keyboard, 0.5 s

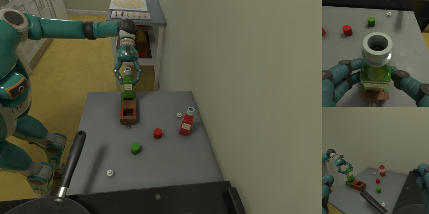R -309 243 102, 77 7 64, 64 6 -77, 126, tips 0 -75 146, 12 74 147, -12 74 147. L -97 468 598, 9 66 -75, -99 0 -12, 34, tips 0 26 145, 12 -25 146, -12 -25 146. Base. Camera 594, 6 72 70, 100 -9 0

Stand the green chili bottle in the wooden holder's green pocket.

L> a2 f30 s1 x15
